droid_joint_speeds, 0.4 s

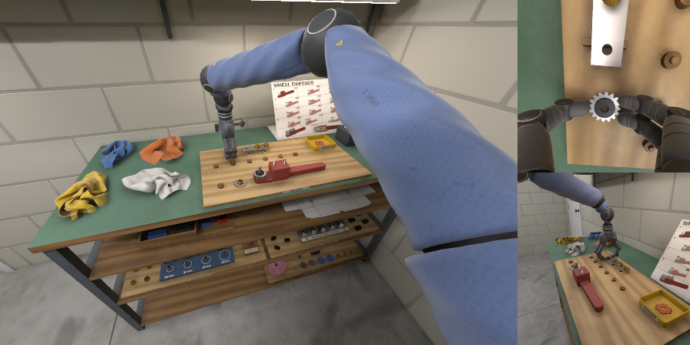R joints 112 1 -128 63 -65 36 -37, 959 32 17, 1 0 -100, -99 -16 -1, 41, tips 0 -32 159, 15 30 161, -15 32 160. Torso joints 521. Camera 144 -13 511, 79 -9 -60, -12 -99 0

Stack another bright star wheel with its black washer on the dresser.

[0.13, 0.15, 0.09, 0.29, -0.04, -0.07, 0.09, 0.83, 0.000, 0.000, 0.000, 0.000, 0.000, 0.000, 0.000, 0.000, 0.000, 0.000]
